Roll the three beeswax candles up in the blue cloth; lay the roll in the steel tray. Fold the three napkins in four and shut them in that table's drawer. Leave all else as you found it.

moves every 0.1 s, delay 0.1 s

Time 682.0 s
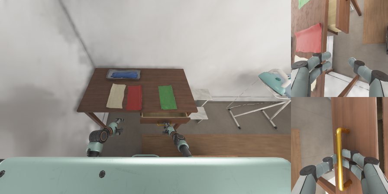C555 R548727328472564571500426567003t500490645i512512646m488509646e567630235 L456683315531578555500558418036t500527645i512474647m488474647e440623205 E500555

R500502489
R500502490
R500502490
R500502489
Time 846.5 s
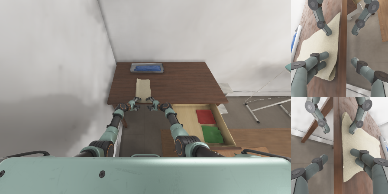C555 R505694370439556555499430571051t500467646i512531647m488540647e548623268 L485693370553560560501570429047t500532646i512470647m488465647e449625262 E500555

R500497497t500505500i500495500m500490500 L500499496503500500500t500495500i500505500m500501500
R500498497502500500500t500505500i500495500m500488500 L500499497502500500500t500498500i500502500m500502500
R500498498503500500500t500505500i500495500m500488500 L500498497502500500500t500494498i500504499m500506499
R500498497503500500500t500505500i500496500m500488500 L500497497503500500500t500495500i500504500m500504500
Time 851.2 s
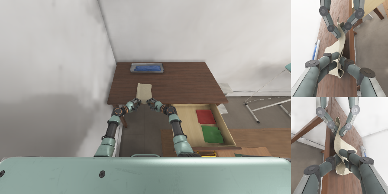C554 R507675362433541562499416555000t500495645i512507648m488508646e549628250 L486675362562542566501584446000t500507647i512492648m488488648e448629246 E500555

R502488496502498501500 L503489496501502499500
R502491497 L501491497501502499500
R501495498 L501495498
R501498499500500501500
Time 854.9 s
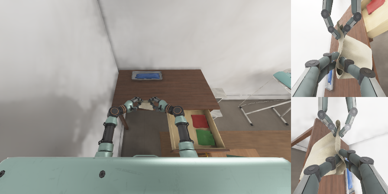C554 R510659353428536559500414552000t500495645i512507648m488508646e553629239 L490659353570537561500586449000t500507647i512492648m488488648e449629238 E500555

R503490489 L502491489
R502491489501499501500 L502490489500502499500
R502491488501498501500 L503491489501502499500
R502492488 L503491489501502498500
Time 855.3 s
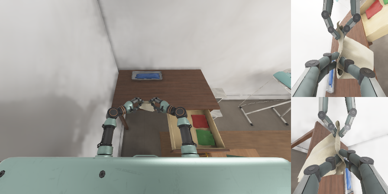C554 R511655349426534558500414551000t500495645i512507648m488508646e555629235 L491656349573535559500586449000t500507647i512492648m488488648e449629234 E500555

R502492489501499501500 L502492489500502498500
R502492490501499501500 L501493489500502499500
R502494491 L501494491501502499500
R502495493500499500500 L502495493
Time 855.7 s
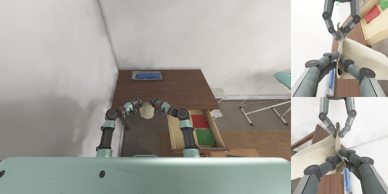C554 R512652345425533557500413550000t500495645i512507648m488508646e556629231 L492653345575533557500586450000t500507647i512492648m488488648e449629231 E500555

R501497495 L501497496
L500498498
R500499499
hold
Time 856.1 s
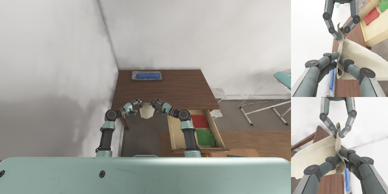C554 R513652343424533556499413550000t500495645i512507648m488508646e556629231 L492652343576532557501587450000t500507647i512492648m488488648e449629231 E500555

hold
hold
hold
hold
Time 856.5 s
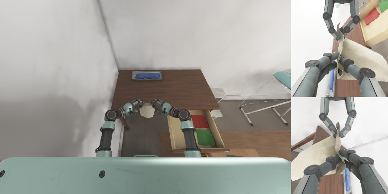C554 R513652343424533556499413550000t500495645i512507648m488508646e556629231 L492652343576532557501587450000t500507647i512492648m488488648e450629231 E500555

hold
hold
hold
hold
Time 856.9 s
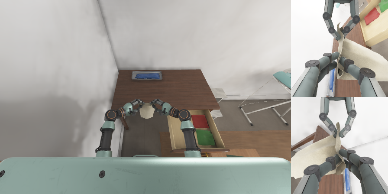C554 R513652343424533556499413550000t500495645i512507648m488508646e556629231 L492652343576532557501587450000t500507647i512492648m488488648e449629231 E500555

hold
hold
hold
hold
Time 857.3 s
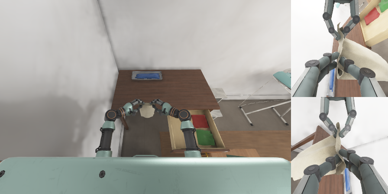C554 R513652343424533556499413550000t500495645i512507648m488508646e556629231 L492652343576532557501587450000t500507647i512492648m488488648e449629231 E500555

hold
hold
hold
hold
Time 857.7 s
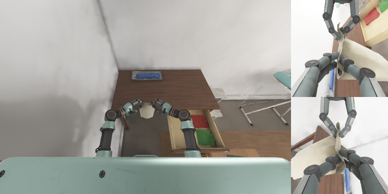C554 R513652343424533556499413550000t500495645i512507648m488508646e556629231 L492652343576532557501587450000t500507647i512492648m488488648e449629231 E500555

hold
hold
hold
hold
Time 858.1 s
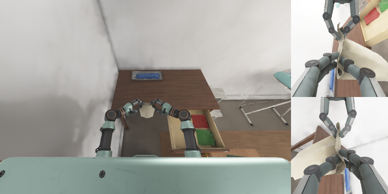C554 R513652343424533556499413550000t500495645i512507648m488508646e556629231 L492652343576532557501587450000t500507647i512492648m488488648e449629231 E500555

R498496498500499501500 L498496498500501500500
R496493497 L496493497500502499500
R495491497500498501500 L495491496500502499500
R494490496500497502500 L494490495500502499500
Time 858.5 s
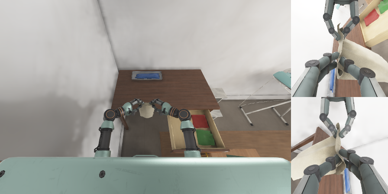C554 R511649342422532554499414550000t500495645i512507648m488508646e556629231 L491649342577532555500587450000t500507647i512492648m488488648e447629231 E500555

R494490496501497502500 L493490496500502499500
R495491496501498501500 L494491496500503499500
R495491497500498501500 L495491496
R496492497500498501500 L495492497501502499500
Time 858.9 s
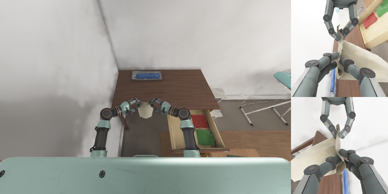C554 R509646341420530552500413550000t500495645i512507648m488508646e555629231 L489646341579531553500586450000t500507647i512492648m488488648e443629231 E500555

R498495498
L499498499500500499500
L500499499
hold
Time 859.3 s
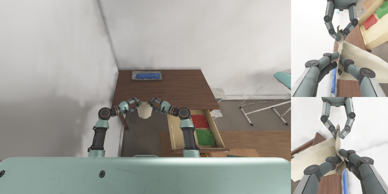C554 R508645341420530552499413550000t500495645i512507648m488508646e554629231 L488645341580530552500587450000t500507647i512492648m488488648e441629231 E500555

hold
hold
B500499500
B500493500
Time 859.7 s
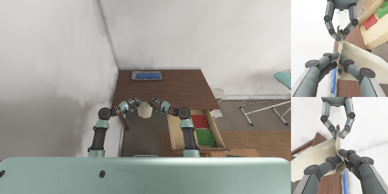C554 R508645341420530551499413550000t500495645i512507648m488508646e554629231 L488645341580530552500587450000t500507647i512492648m488488648e441629231 E500555

B500484500
B500474500
B500465500
B501457500
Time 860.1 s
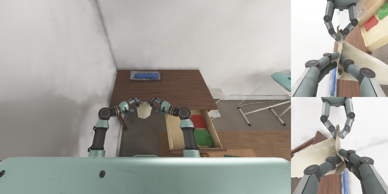C554 R509645341420530552499413550000t500495645i512507648m488508646e557629231 L489645341580529552501587450000t500508647i512492648m488488648e444629231 E500555

B501449499
B500440499
B500436500
B501436500
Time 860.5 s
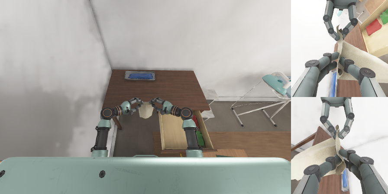C554 R516645341420531552499413550000t500495645i512507648m488508646e566630231 L496645341580529552501587450000t500507647i512492649m488488648e453629231 E500555

B501432499
B500433499
B500435500
B500438500
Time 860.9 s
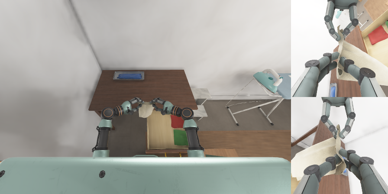C554 R513645341420530551500413550000t500495645i512507648m488508646e563630231 L492645341580530552500587450000t500508647i512492649m488488648e450630231 E500555

B500439500
B501443500
B501447499
B500453499
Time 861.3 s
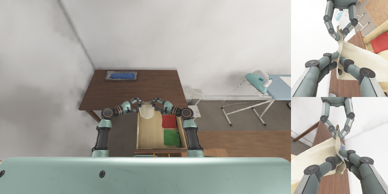C554 R514645341420530552500413550000t500495645i512507648m488508646e562630231 L493645341580530552500587450000t500508647i512492649m488488648e449630231 E500555

B500462500
B500470500
B500476499
B500485500
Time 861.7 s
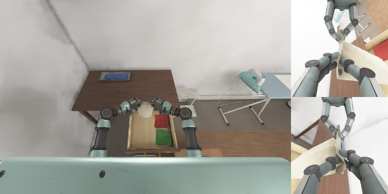C554 R508645341419529552500413550000t500495645i512507648m488508646e553630232 L488645341580530552500587450000t500508647i512492649m488488648e440630232 E500555

hold
hold
L495500497
hold
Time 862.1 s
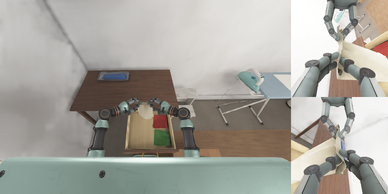C554 R508645341420530551499413550000t500495645i512507648m488508646e555630231 L488646341580530552501587450000t500507647i512492649m488488648e442630231 E500555

hold
hold
hold
hold
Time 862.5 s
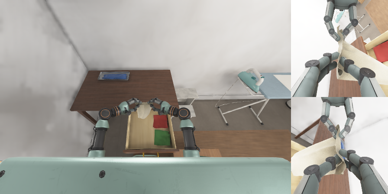C554 R508646341420530551500413550000t500495645i512507648m488508646e554630231 L488646341580530552500587450000t500508647i512492649m488488648e441630231 E500555

hold
hold
hold
hold
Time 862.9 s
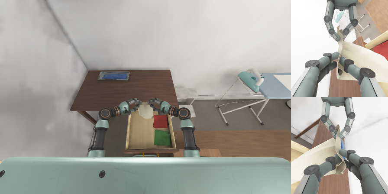C554 R508645341420530552499413550000t500495645i512507648m488508646e554630231 L488645341580530552500587450000t500507647i512492649m488488648e442630231 E500555

hold
hold
hold
hold
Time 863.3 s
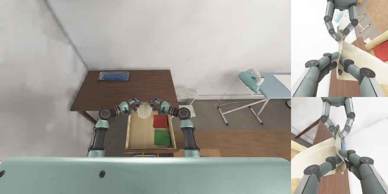C554 R508646341420530551500413550000t500495645i512507648m488508646e554630231 L488646341580530552500587450000t500508647i512492649m488488648e441630231 E500555

hold
hold
hold
hold
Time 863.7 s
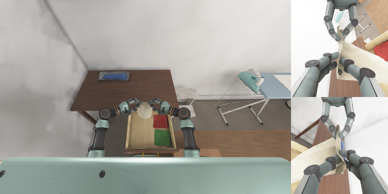C554 R508645341420530551499413550000t500495645i512507648m488508646e554630231 L488646341580530552500587450000t500508647i512492649m488488648e441630231 E500555

hold
hold
hold
hold
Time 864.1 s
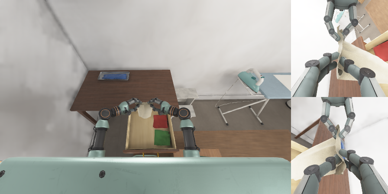C554 R508645341420530551499413550000t500495645i512507648m488508646e554630231 L488646341580530552500587450000t500508647i512492649m488488648e441630231 E500555

hold
hold
hold
hold
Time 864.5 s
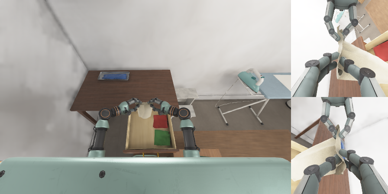C554 R508645341420530551499413550000t500495645i512507648m488508646e554630231 L488646341580530552500587450000t500507647i512492649m488488648e441630231 E500555

hold
hold
hold
hold
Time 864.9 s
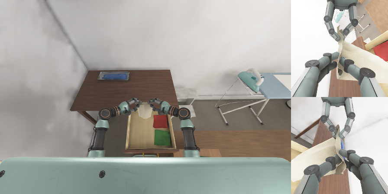C554 R508645341420530551499413550000t500495645i512507648m488508646e554630231 L488646341580530552500587450000t500508647i512492649m488488648e441630231 E500555

hold
hold
hold
hold
R500502495 L500502495500499500500
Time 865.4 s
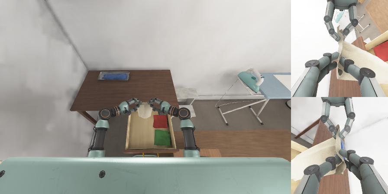C554 R508646341420530551499413550000t500495645i512507648m488508646e554630231 L488646341580530552501587450000t500507647i512492649m488488648e441630231 E500555

R500503491 L500502491500498501500
R499503489499501500500 L499502489500498501500
R499502488 L499503487499498501500
R499503487499501499500 L499504487499497502500
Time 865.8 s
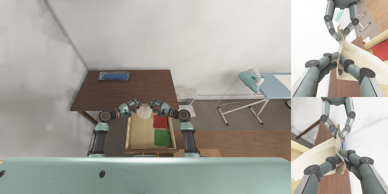C554 R508646336420531552500414551000t500495645i512507648m488508646e553630227 L487647336577532555501586449000t500508647i512492649m488488648e443630226 E500555

R499504486 L500504486499497502500
R500505486 L500504486500497502500
R500504486500500500500 L500504486500497501500
R499504486499501499500 L500504485499497501500
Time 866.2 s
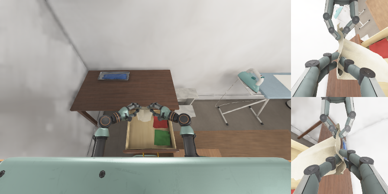C554 R507648331421532552499414551000t500495645i512507648m488508646e552629221 L487648330574534558501586448000t500507647i512492649m488488648e446628218 E500555

R499504486 L499504486499498502500
R499504487 L499504487499498502500
R499503488499500500500 L499503488500497501500
R500503490 L500503490500498501500
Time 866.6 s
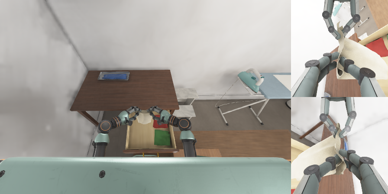C554 R507649326422533553499415552000t500495645i512507648m488508646e550627216 L487649326571536560501585448000t500507647i512492649m488488648e449626212 E500555

R500503492 L500503491499499501500
R500502495 L500502495
hold
hold
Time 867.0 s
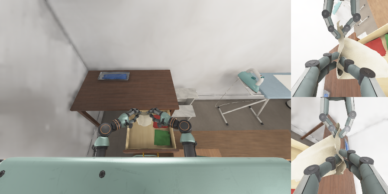C554 R507650324422533552499415553000t500495645i512507648m488508646e550626214 L487650324570537561501585447000t500507647i512492649m488488648e449625209 E500555

R500501500500501499500
hold
R500501499500500500500
hold
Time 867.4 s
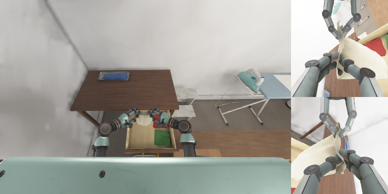C554 R507650324422534553499415553000t500495645i512507648m488508646e549626214 L487650324570537561501585447000t500507647i512492649m488488648e450625209 E500555

hold
R500502500 L500502499
R500503500 L500503499
hold
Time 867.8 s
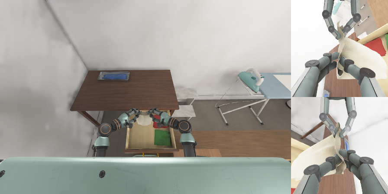C554 R507650324422534553499415553000t500495645i512507648m488508646e549626214 L487650324570537561501585447000t500507647i512492649m488488648e449625209 E500555

hold
hold
R500502499 L500503499
R500507499e500506500 L500507499e503505499
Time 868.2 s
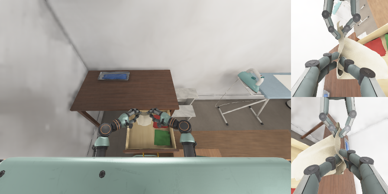C554 R507651324422534553499415553000t500495645i512507648m488508646e549626214 L487651324570537561501585447000t500507647i512492649m488488648e449625209 E500555

R500515499e500515500 L500514500e503514499
R500522499e500521500 L500522500e502520499
R500526500e501522500 L500527500e501521500
R500525500e501520500 L500525499e501520499
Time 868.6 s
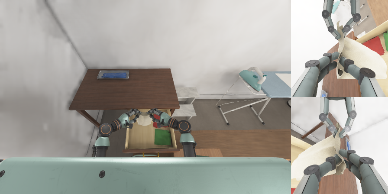C554 R507652324422534553499415553000t500495645i512507648m488508646e550626214 L487652324570537561501585447000t500507647i512492649m488488648e449625209 E500555

R500523499e500520500 L500522499e501520499
R500521499e500520500 L500521499e501520499
R500521499e500521500 L500521500e502520499
R500520499e500520500 L500520500e501519499
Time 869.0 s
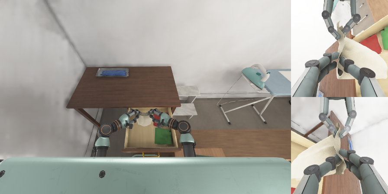C554 R507652324422534553499415553000t500495645i512507648m488508646e550626214 L487652324570537561501585447000t500507647i512492649m488488648e449625209 E500555

R500519499e500520500 L500520499e501519499
R500514499e499520499 L500515499e502519499
R500507499e499513500 Le503512499
hold
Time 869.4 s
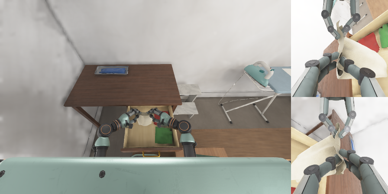C554 R507650324422534553499415553000t500495645i512507648m488508646e550626214 L487650324570537561501585447000t500507647i512492649m488488648e450625209 E500555

R500501500 L500501499
hold
hold
hold
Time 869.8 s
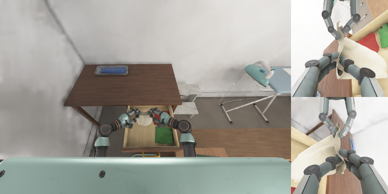C554 R507650324422534553499415553000t500495645i512507648m488508646e549626214 L487650324570537561501585447000t500507647i512492649m488488648e450625209 E500555

hold
hold
hold
hold
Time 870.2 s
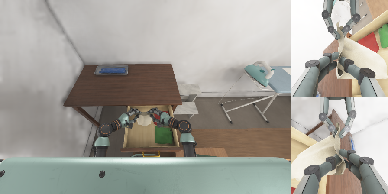C554 R507650324422534553499415553000t500495645i512507648m488508646e549626214 L487650324570537561501585447000t500507647i512492649m488488648e450625209 E500555

hold
hold
hold
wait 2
R501501475 L500501476
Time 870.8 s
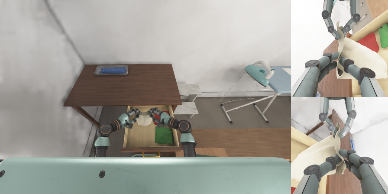C554 R507650324422534553499415553000t500495645i512507648m488508646e549626214 L487650324570537561501585447000t500507647i512492649m488488648e450625209 E500555

R502502451500500501500 L501502453501501499500
R501503440 L501504441501502498500
R500508448 L501509448
R499523497498501499500 L500524497498499501500
